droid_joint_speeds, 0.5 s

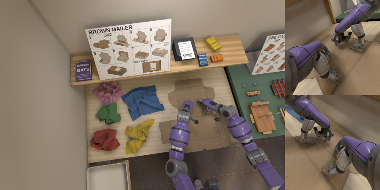R joints 72 8 -27 60 41 -56 -7, 668 -43 11, -1 23 -97, 90 42 9, 28, tips 15 17 107, 16 76 108, 6 44 75, -10 40 66. L joints 76 12 -37 59 47 -52 -3, 669 41 11, -1 -22 -98, -90 43 -9, 28, tips 15 -17 106, 16 -76 107, 6 -43 74, -10 -40 66. Torso joints 389. Base. Camera 418 406 1216, 32 -3 -95, -13 -99 -1

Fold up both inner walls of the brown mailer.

[0.04, 0.25, 0.10, 0.39, 0.15, -0.36, 0.01, 0.71, 0.001, 0.003, 0.000, 0.000, 0.000, 0.000, 0.000, 0.000, 0.000, 0.000, 0.000, 0.000, 0.05, 0.31, 0.07, 0.41, 0.19, -0.30, 0.02, 0.71, 0.000, 0.000, 0.000, 0.000, 0.000, 0.000, 0.000, 0.000, 0.000, 0.000, 0.000, 0.000, 0.002, 0.000, 0.000, 0.000]
